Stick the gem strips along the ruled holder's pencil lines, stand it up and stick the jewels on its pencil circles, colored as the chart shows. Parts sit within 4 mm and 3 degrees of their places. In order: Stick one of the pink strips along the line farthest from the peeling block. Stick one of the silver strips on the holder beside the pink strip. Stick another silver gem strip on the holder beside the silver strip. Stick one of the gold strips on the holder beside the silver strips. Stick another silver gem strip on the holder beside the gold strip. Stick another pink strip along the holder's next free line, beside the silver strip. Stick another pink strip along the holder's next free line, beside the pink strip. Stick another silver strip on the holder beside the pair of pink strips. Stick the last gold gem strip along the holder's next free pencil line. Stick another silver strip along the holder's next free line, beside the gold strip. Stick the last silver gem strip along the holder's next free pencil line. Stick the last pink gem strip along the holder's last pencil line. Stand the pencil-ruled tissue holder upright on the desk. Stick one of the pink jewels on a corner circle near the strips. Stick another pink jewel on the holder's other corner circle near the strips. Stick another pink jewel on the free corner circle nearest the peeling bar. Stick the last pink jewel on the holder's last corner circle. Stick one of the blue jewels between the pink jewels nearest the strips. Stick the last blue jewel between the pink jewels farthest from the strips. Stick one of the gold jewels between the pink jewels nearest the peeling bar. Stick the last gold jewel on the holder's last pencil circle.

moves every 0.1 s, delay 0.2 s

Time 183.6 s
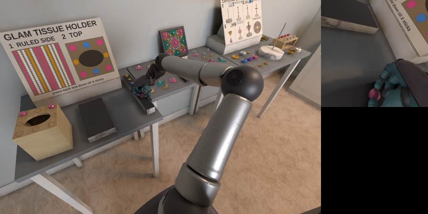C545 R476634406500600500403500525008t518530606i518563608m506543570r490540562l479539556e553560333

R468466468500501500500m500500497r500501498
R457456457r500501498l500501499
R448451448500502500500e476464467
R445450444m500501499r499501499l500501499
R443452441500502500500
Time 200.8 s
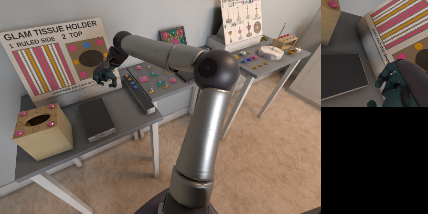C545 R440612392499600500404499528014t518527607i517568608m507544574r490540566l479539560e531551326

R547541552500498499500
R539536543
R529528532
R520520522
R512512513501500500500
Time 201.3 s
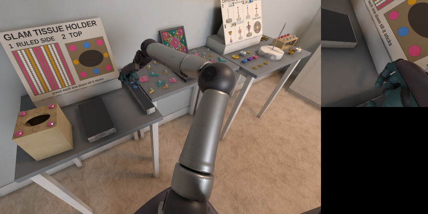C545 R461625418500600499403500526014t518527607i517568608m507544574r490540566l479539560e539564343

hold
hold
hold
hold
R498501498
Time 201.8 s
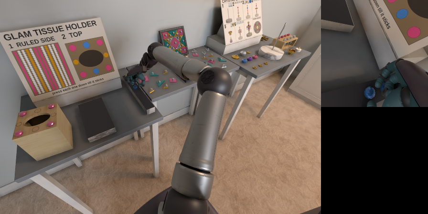C545 R467631424500600500403500525014t518527607i517568608m507544574r490540566l479539560e540569346

R496503497
R495506497
R496508497
R498508498
R499506498
hold
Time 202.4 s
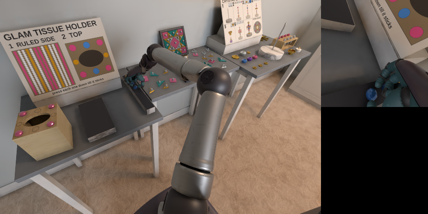C545 R465633424500600500403500525014t518527607i517568608m507544574r490540566l479539560e540569346

hold
hold
hold
Rt500505500i501495500
hold
Ri501495500
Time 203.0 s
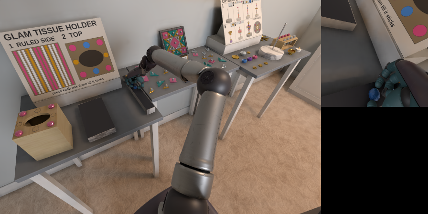C545 R465634424500600500403500525014t518527607i517568608m507544574r490540566l479539560e540569346

hold
R501500499t500499499i500498499l500500499
Rt500501498i500496498m500500497r500500497l500500498
Rl501500497
R501499499t500503498i501495498m500500497r500500497
R501497499t500503499m500500497r500500497l501501497
R501494499m500500497r500500497
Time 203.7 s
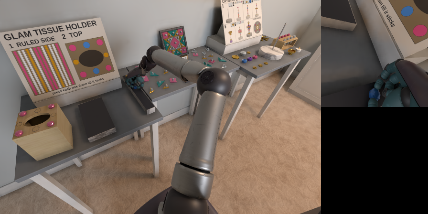C545 R465634424500600500403500525008t518531606i518563608m507544571r490540563l479539557e540569347

R496489495m500500497l500500498
R487482488m500500497r500500497l500500498
R474472477500501500500m500500497r500501498l500500498
R461461466l500501498
R452453457e482467479
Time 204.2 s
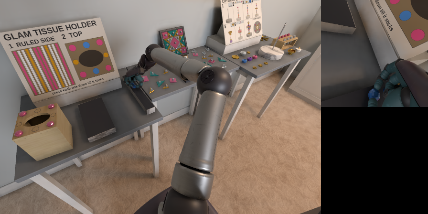C545 R463631422500600500403500525008t518531606i518563608m507544567r490540560l479540554e540568346

R446449452500501500500m500501499r499501499l500501499
R444449449500502500500
R442451448
R441453447500502500500
R440456446500502500500
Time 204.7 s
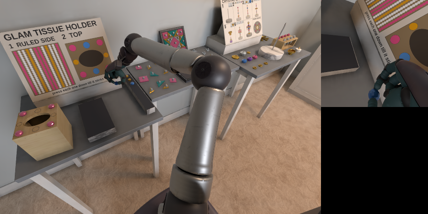C545 R444613405500600500404500527008t518531606i518563608m507545565r490541558l478541552e533555337

R439460445500502501500
R437464443500502501500e466482479
R436471442500502501500e465486482
R434479441500502500500e462490484
R434491440500502500500e460493486
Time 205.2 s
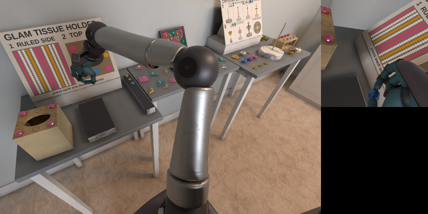C545 R418600381500600500405500531008t518531606i518563608m507545564r490542558l478541552e518547323

R434504440500502500500e459497488
R440515445500502501500e461500491
R450523454500502501500e465502494
R462524465e472503496
R474521475e479503498
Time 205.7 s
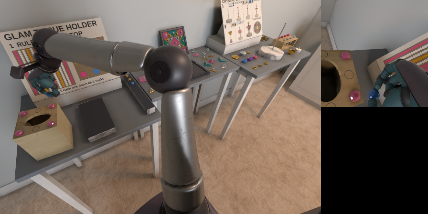C545 R392599358500600500406500533008t518531606i518563608m507545564r490542558l478541552e502545318

R484515484e486503499
R492509492e493502500
Re496501500
hold
hold
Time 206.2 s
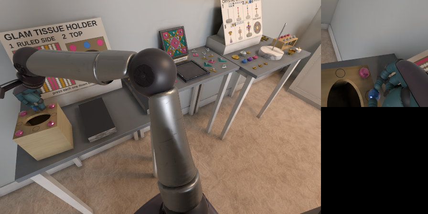C545 R383606350500600500406500534008t518531606i518563608m507545564r490542558l478541552e495546317

R502499499500501500500
hold
hold
hold
R501501501
R501503502
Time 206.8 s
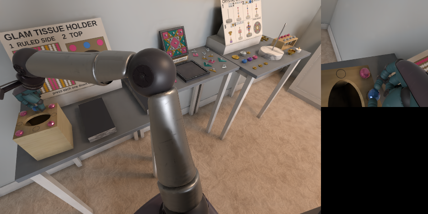C545 R383606350500600500406500535008t518531606i518563608m507545564r490542558l478541552e494545316

R501505502
R501505501
R501504500
R501503500
R501503500
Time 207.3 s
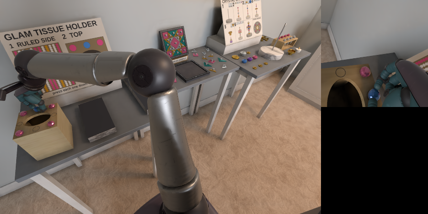C545 R383608351500600500406500535008t518531606i518563608m507545564r490542558l478541552e494546317

R501503500
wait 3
R501500500t500501499i500498499
R501499500t500500501i500499500
Rt500498500i500502500
R501498500t500495501i500504500
R502496499
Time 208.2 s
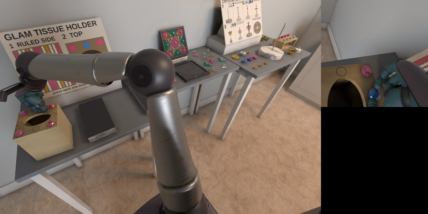C545 R383609351500600500406500535008t518530606i518563608m507545564r490542558l478541552e494546317

R502493499t500498500m500500501r500500501l500500501
R502489499m500499505r500500502l501498503
R503486501i499501500m500500506l501497503
R511481507501501500500m500500506r501497504l501498503
R522477515501503499500m500499505r500498504
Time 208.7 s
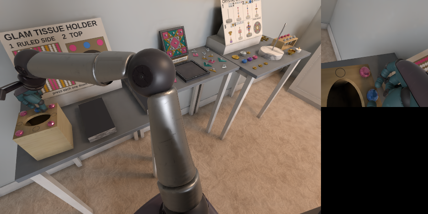C545 R383607351500600500406500535014t518526607i518567608m507544567r490541559l479540554e494546317

R540472528502506499500t499500500l500500502e525491494
R556472540502508498500r500500502l500500502
R568477549503509498500m500500501r500500502
R574486554503509498500l500500502
R576496556503509498500r500501501
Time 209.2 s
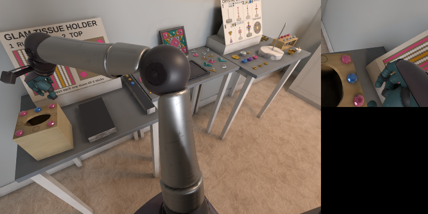C545 R395598360501600502409500541014t517527606i517568608m507543573r490539564l479538558e501543315

R576505557503509498500r500501501l500501501
R574514557503509498500r500501501
R573521557503509498500e528503506
R570527558503508498500
R568533559502508498500
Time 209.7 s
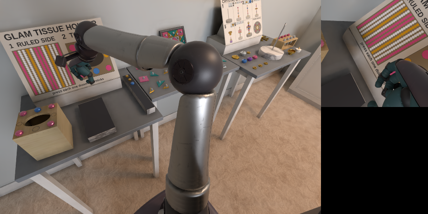C545 R424598382504600506414500552014t517526606i517568608m507543574r490540566l478539559e514540311

R563538560502508499500
R559543561503508499500
R552548563503508499500
R544552562503507498500
R532551556502506498500
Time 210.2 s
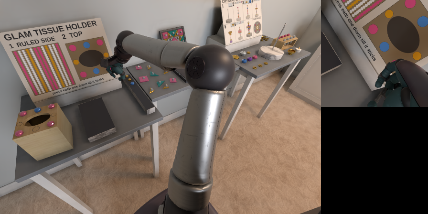C545 R449612406506599508421500561014t517526606i517568608m507543574r490540566l478539559e523544318

R521546547502504498500
R511536535502503499500
R505526524
R502515514
R501507506501501500500
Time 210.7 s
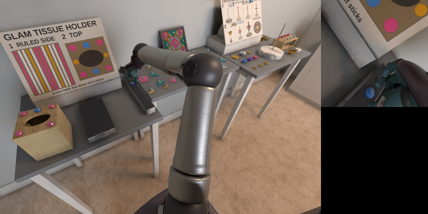C545 R462628430509599510424500566014t517526606i517568608m507543574r490540566l478539559e527553336

hold
hold
hold
R498501499
R495504499
R495507499
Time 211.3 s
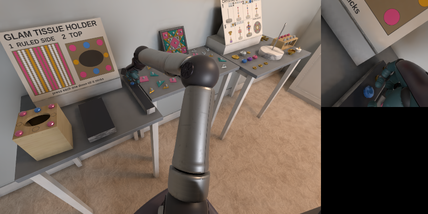C545 R462631433509599510425500566014t517526606i517568608m507543574r490540566l478539559e526556339

R496508499
R498507499
R499506499
hold
hold
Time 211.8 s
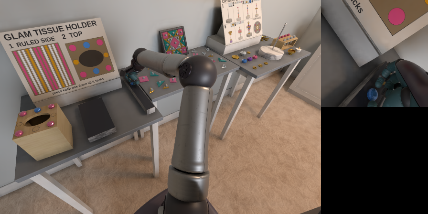C545 R460633433509599511425500566014t517526606i517568608m507543574r490540566l478539559e525556340

hold
hold
Rt501505500i501495500
hold
hold
Rt500502500
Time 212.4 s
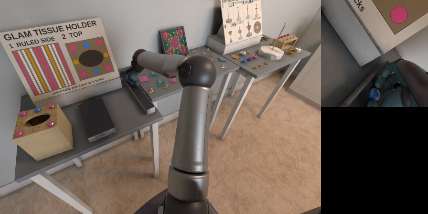C545 R460634433509599511425500566011t517528607i518566608m507543574r490540566l478539559e525557340

Rt500498499
Rt500500498i500497498m500500498r500500498l501500499
Ri500496498m500500497r500500497l501500497
R501499499t500502499m500500497
R501497499t500502500i501496499m500500497r500500497
R501494499m500500497r500500497l500500498
R502489493m500500497l500500498e504495495
R503482483500502500500t500503499i500496499m500500497r500500497l500501498e506486485
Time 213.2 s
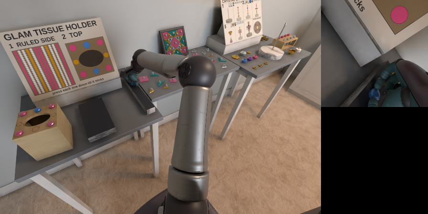C545 R460634432509599510425500566008t518530606i518563607m507543571r490540563l479539556e525557340

R503472466500503500500m500500497l500501498
R499460449500504500500r500501498
R492453435500505500500
R484450428500505500500t500504498m500501498r500501499l500501499
R476452426500504500500
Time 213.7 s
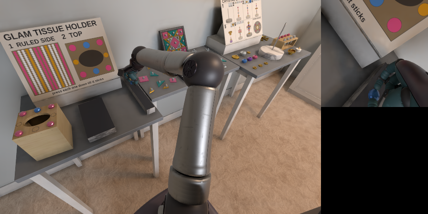C545 R461626424509599510427500568008t518530607i518562608m507543566r490540559l479540553e526549332

R468455426499503500500r499501499
R462458426499503500500
R457461427
R453464428
R450468429
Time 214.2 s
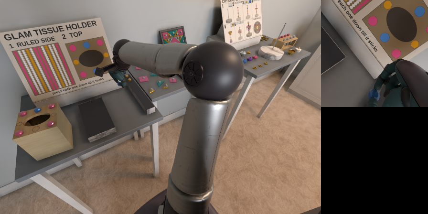C545 R450610393510599510431499573008t518531607i518563608m507544564r490542558l478541552e519536302

R447472430500501500500
R445476430
R442482431
R440488432
R438497433e481504519
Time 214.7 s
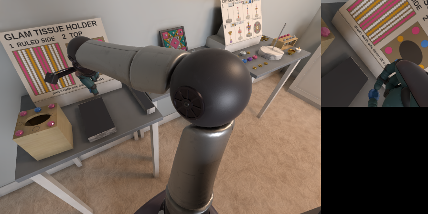C545 R429598365510599510433499574008t518531606i518563608m507544564r490542558l478541552e513532287

R437508436
R441517442
R449523452499499500500
R461524464
R473522475
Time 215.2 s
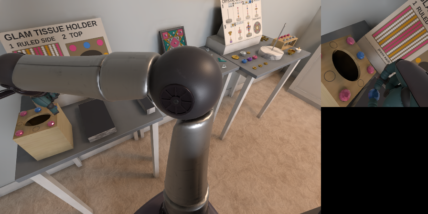C545 R405598340510599510433500574008t518531606i518563608m507544564r490542558l478541552e505534293

R483515485
R492509492
hold
hold
hold
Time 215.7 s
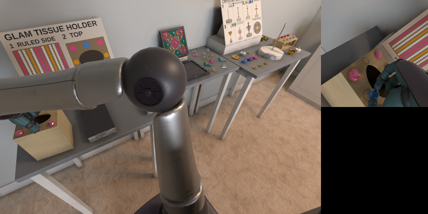C545 R393606329510599509432500573008t518531606i518563608m507544564r490542558l478541552e496537298

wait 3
R502499500
hold
hold
R502500501
R501502501501500500500
R501504501
R501504500
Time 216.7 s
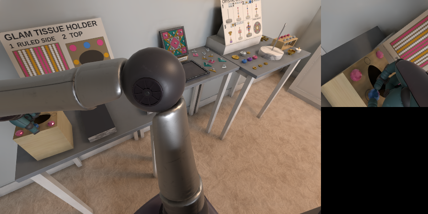C545 R393607329510599509432500573008t518531606i518563608m507544564r490542558l478541552e496537298

R501504500
R501503500
R501503500
R502503500
hold
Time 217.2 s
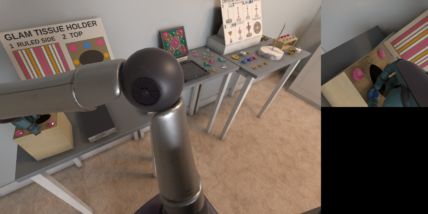C545 R393608330510599510432500573008t518531606i518563608m507544564r490542558l478541552e495537299

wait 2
R502500500t500502499i500498499
R502499500t500500501i500499500
R501498500t500497500i500502500
R501497500
R501495499i500502500
R502493499m500499503r500500502l500500502
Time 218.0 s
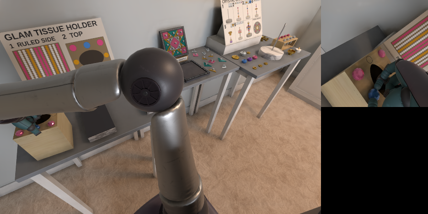C545 R393609330510599510432500573009t517530606i518563608m507544564r490542558l478541552e495537299

R502490499m500499506r500499504
R503487501m500500506l501497503
R508482508500501501500m500500506r500500504l501498503
R517478517500502501500m500500505r500501503l500500503
R531475533500503500500r500500502l500501503
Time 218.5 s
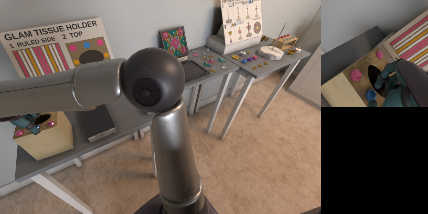C545 R393606330510599510432500573011t518528606i518565608m507543569r490541561l478541555e496537298

R543474546500504500500r500500502l500500502
R552478557500504500500e530493489
R555484562500504500500
R557493565500504500500r500499501l501500501
R557499567
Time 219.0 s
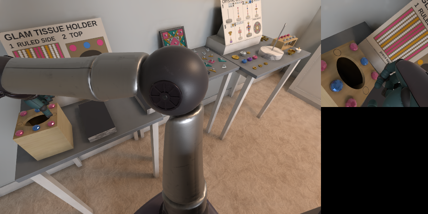C545 R405597343510599509435500576011t518528606i518565608m507543574r490541565l478540559e504534294

R556505568500503500500r500499501
R555510568
R554515568500502500500
R553518568500502500500
R551521568e514511533
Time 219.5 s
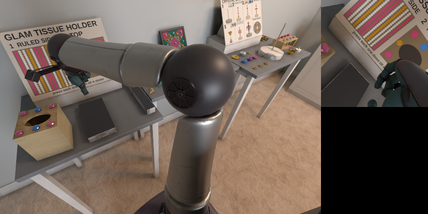C545 R426597369511599508438500579011t518528606i518565608m507543574r490540566l479539560e512533294

R549523569e516515539
R547527569501500500500e517519544
R544529570501499500500
R540533570501498500500
R536537570501496500500
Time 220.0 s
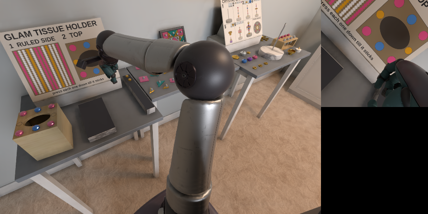C545 R446606396511599508439501580011t518528606i518565608m507543574r490540566l479539560e517538307

R528542570501494500500
R519545568501492500500
R507544558501490500500
R497540546501490501500
R490531532501491501500
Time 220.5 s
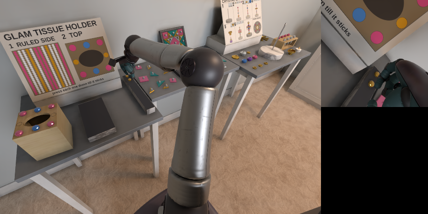C545 R460617428511599509434500575011t518528606i518565608m507543574r490540566l479539560e524549332

R488522520501492500500
R492513511
R495506504
hold
hold
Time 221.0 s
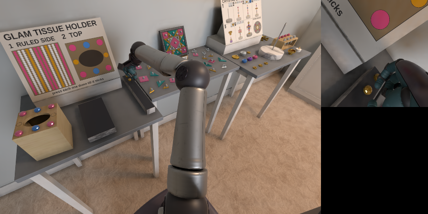C545 R457630441509599510426500567011t518528606i518565608m507543574r490540566l479539560e523564346

hold
hold
hold
R500499499
hold
R499499498
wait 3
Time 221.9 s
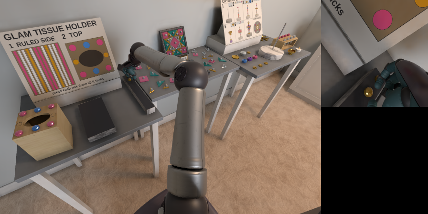C545 R457630441509599511425500566011t518528606i518565608m507543574r490540566l479539560e522564347

hold
R499501500
R497504500
R496507500
R497508500
R499508499
R500506499
